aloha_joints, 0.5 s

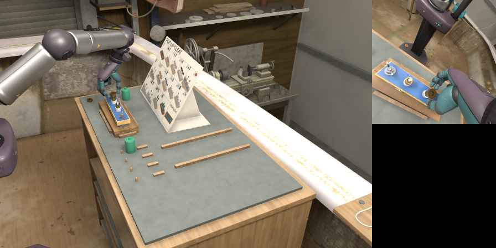R joints -4 58 42 54 -19 99 -141, 556 217 124, 17 0 -98, -98 3 -17, 30, tips 15 24 124, 24 69 125, 6 69 125, -10 40 66, -22 39 59. Torso joints 705. Base. Camera 266 -1140 792, 36 77 -52, 91 -42 0
[-0.063, 1.020, 0.735, 0.950, -0.327, 1.722, -2.464, 0.31, 0.015, 0.024, 0.124, 0.024, 0.069, 0.125, 0.006, 0.069, 0.125, -0.010, 0.040, 0.066, -0.022, 0.039, 0.059, 0.705, 0.000, 0.000, 0.000]

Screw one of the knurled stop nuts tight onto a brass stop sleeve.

[-0.059, 1.019, 0.732, 0.956, -0.313, 1.710, -2.431, 0.20, 0.015, 0.027, 0.124, 0.024, 0.062, 0.125, 0.006, 0.062, 0.125, -0.010, 0.040, 0.065, -0.022, 0.039, 0.059, 0.705, 0.000, 0.000, 0.000]
